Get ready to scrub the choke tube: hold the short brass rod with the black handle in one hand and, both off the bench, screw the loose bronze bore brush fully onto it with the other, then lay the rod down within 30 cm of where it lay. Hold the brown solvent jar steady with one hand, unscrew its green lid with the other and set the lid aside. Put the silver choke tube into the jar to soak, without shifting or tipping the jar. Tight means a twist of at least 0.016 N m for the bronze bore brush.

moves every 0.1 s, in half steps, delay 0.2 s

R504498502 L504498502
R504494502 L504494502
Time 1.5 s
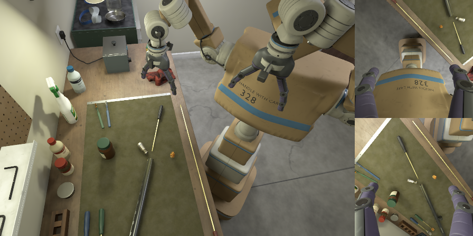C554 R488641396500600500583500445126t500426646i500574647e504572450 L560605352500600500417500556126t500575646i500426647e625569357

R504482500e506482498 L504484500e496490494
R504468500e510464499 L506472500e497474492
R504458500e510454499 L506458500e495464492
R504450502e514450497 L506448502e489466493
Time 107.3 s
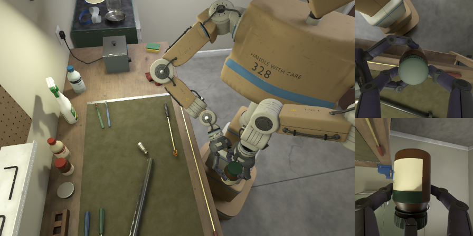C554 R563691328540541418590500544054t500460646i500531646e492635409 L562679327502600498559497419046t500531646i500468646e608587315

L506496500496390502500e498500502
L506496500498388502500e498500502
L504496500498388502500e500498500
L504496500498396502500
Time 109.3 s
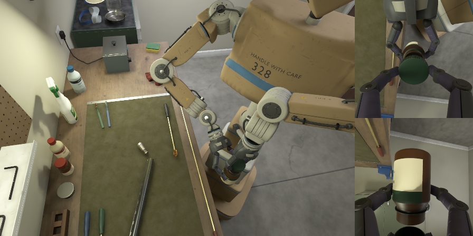C554 R563691328540541418590499544054t500460646i500531646e492635409 L562667328501600497592500540047t500532646i500468647e609578316

Lt500488497i500516496
hold
Re500504504 Li500516496
R504506500e502540536 L502508502t500489498e497540492
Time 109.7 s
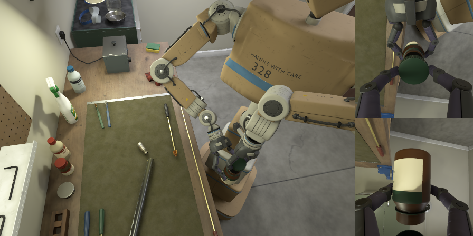C554 R562691328540541418590499544054t500460646i500531646e492635409 L562667328502600497592500540048t500532646i500468647e609578316

R504522502e510580565 L502522500e497576488
R502532502e519594569 L504532500i500516497e497570492
R500530502e524586559 L504532502e498548498
R502516502e527564546 L504518502i500515497e498524500
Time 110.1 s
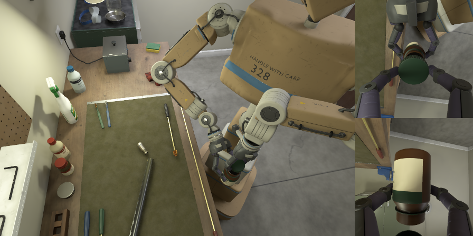C554 R563696328540541418590499544054t500460646i500531646e494649421 L562672328502600498592500540048t500532646i500468647e609590314

R502502502e522536531
Re511512513
hold
L504498500
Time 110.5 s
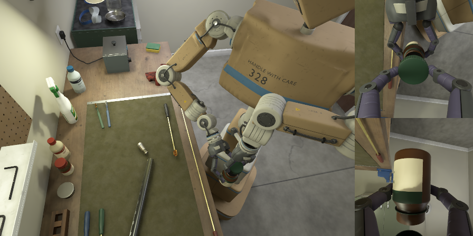C554 R563698328540541418590500544054t500460646i500531646e499658428 L562674328502600497592500540048t500532646i500468647e609593314

hold
R496496500500502500500
R484496501500504500500
R464498504500508500500
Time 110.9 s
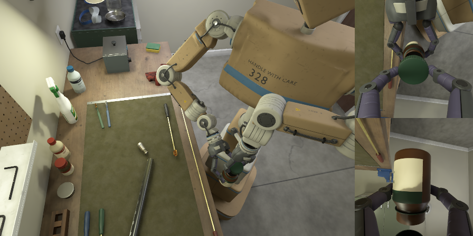C554 R562698328540541418590499544054t500460646i500531646e498658428 L562674327502600497592500540048t500532646i500468647e609593314

R442498506500514500500
R428500507500516500500
R422500507500518502500
R418500507498520502500 L502500500500498502500
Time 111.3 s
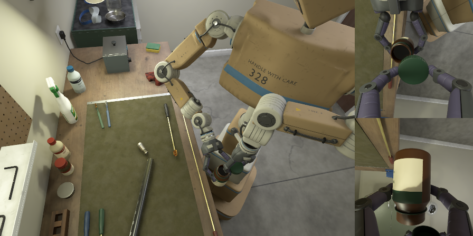C554 R550699329533541415594499535054t500460646i500531646e495656433 L562674328502600497592500540048t500532646i500468647e609593314

R416498507498520500500 L498502498498494504500
R418498507500518500500 L488504493498486506500e496498504
R418500507500518500500 L477510489497476510500e496492506
R418498507500520500500 L467516484497468516500e496498504
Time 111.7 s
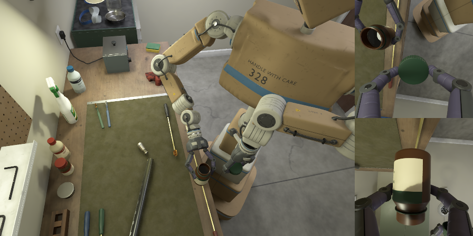C554 R531699330520541411598500522054t500460646i500531646e491652440 L560675327499600497589502545048t500532646i500468647e609593314

R416500507500520500500 L459520479497460520500e498510500
R416498507500520502500 L456524477498454524500
R420498507500520502500 L457526479500454524500
R416498509500520500500t500533491i500456481 L457530479502454526500
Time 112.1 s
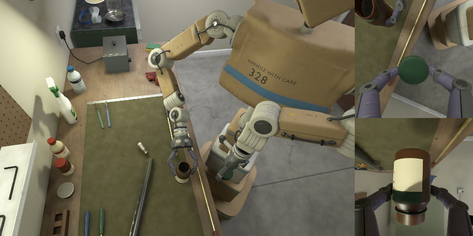C554 R512700331507541409600500508054t500460646i500531646e489649444 L550680322487599493571514568048t500532646i500468647e608594314

R419498513500520500500e494494506 L457534481502454526500e503570492
R419498519500520500500e489484513 L461540483504454528500e509596491
R421498523500520500500 L467544482506454528500e518606495
R422498527500520502500 L471546482508456528500e520598501
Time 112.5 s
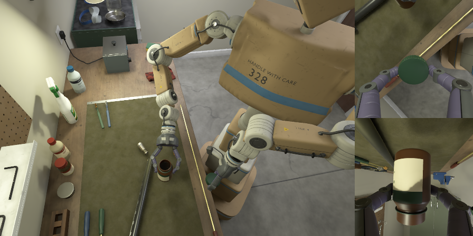C554 R493700334493541409600499493054t500461646i500531646e487646448 L540688318473595488540523589048t500532646i500468647e609609313

R424498531500520502500 L473550484510456527500e522586505
R424498535500520500500 L471552486512456529500e527582508
R426498539500520500500 L471552486512458531500e529580512
R428498539500520500500 L471552486514458531500e529578518
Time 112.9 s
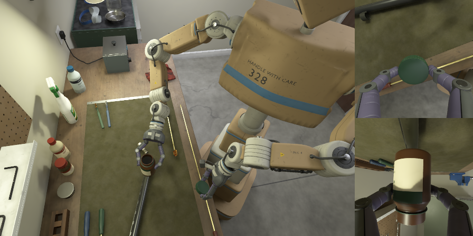C554 R474701341480541411598499478054t500461646i500532646e485643452 L532699314459590484504519598048t500532646i500468647e614628314

R429498541500520502500 L473552484516460531500e528576526
R429498541500518502500 L475550486514464529500e522566533
R429498541500518500500 L483544489512474523500e512550533
R429498541500520500500 L491542493507484516500e506538532
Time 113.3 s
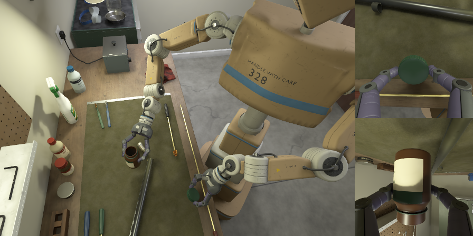C554 R458701350467541415593500464054t500461646i500532646e484640456 L524710310446582480472506596048t500532646i500468647e619643319

R429498541500520500500 L498538496503492508500e498526530
R430498539500518500500 L502530500e494516526
R429498541500520502500 L502522500e491510521
R438504534500518502500 L502516500e489504517
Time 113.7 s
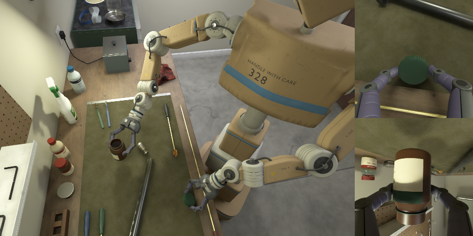C554 R440702358456541420587499451054t500461646i500532646e484639458 L522719309443579478464500593048t500532646i500468647e619649325

R453516521500512500500 L502512500
R470526506500508500500 L502510502
R488532497 L502510500
R498528494 L502510500
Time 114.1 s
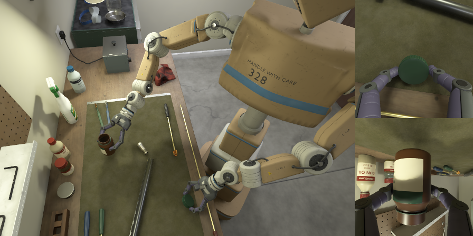C554 R429706363448540425582499443054t500461646i500532646e485641455 L522723309443579478465500594048t500532646i500467647e618650328

R502520496 L504510502
R504514500 L506506502
R504510502 L504500502
R504506502
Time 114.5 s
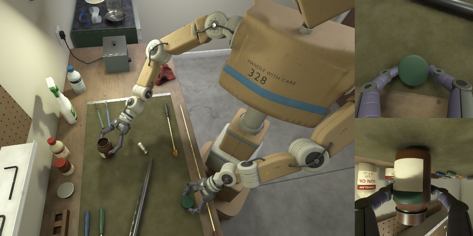C554 R428712362448540425582499443054t500461646i500532646e487646451 L521725309442579478465500594048t500532646i500468647e616650329

R502500500
R502498500
hold
hold
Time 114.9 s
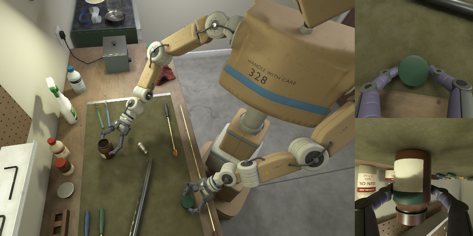C554 R428713362447540425582500442054t500461646i500532646e488647450 L521725309442579478465500594048t500532646i500468647e616649330

Rt500517497i500475493 Lt500495499i500508499
Rt500501500i500499500 Lt500501500i500501500
Rt500498500i500502500 Lt500502500i500498500
Rt500496500i500504500 Lt500504500i500496500
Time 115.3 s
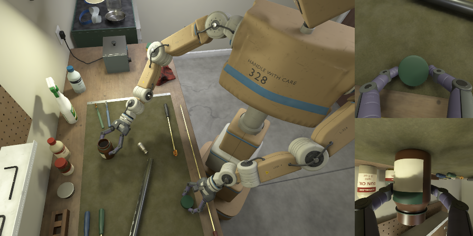C554 R428713362447540425582500442056t500460646i500532646e488647450 L521725309442579478465500594049t500533646i500467647e616649330

Rt500491500i500513500 Lt500510500i500489500
Rt500487500i500516500 Lt500512500i500487500
Rt500493500i500512500 Lt500512500i500487500
Rt500499500 Li500489500
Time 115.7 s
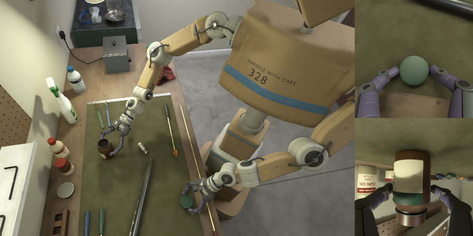C554 R428714362448541425582499442077t500451646i500544646e488647450 L521725309442579478465500594063t500541646i500461646e616649330

Rt500503500i500501500 L506498502t500504500
Lt500499500i500497500
Lt500494500i500509500
Lt500486499i500522498
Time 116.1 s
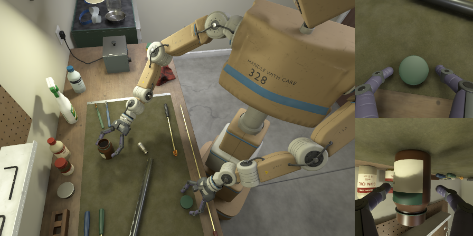C554 R428714362448541425582500442082t500450646i500549646e488647450 L521725309442579478465500594078t500548646i500453646e616650330

Lt500478497i500534494
Lt500481497i500525495
R506494506 L506496502t500486498i500515497
R513488515 L510492501t500493500i500504501
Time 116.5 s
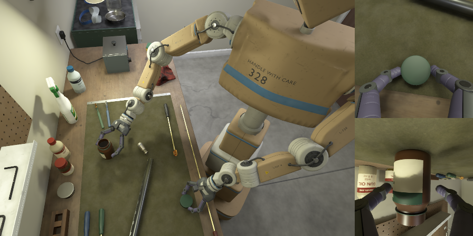C554 R428713362448540425582500442082t500450646i500549646e488647450 L521725309442579478465500594048t500536645i500472645e616650330

R522480529 L514484505t500499501i500496502
R531472542 L521474509i500498501
R535464546504496500500 L527468510e535518484
R532454536510490501500 L527468510
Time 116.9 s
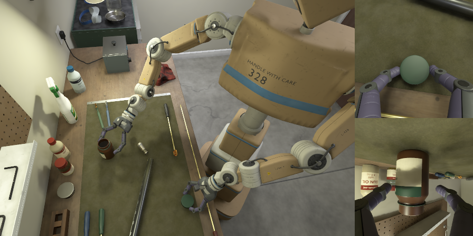C554 R432710368447541425582500442082t500450646i500549646e487643458 L523723310443579478464500593051t500535646i500467647e620652327

R521444519524480502500 L533470512
R508434497542464503500 L541468515e546526495
R505436490552452503500 L549466517e552530499
R512452493552448501500 L553464519e552532505
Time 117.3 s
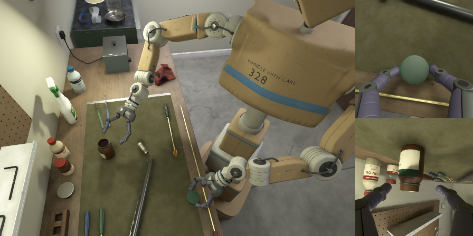C554 R436699372458554427590511457082t500450646i500549646e481627466 L530716313443579478464500593052t500535646i500467647e630657324

R524472504550444501500 L558460522e551532511
R541498515546442497500 L555462520e545526515
R551516521544438495500 L549466519e536526524
R558526522540436493500 L539472517e526524528
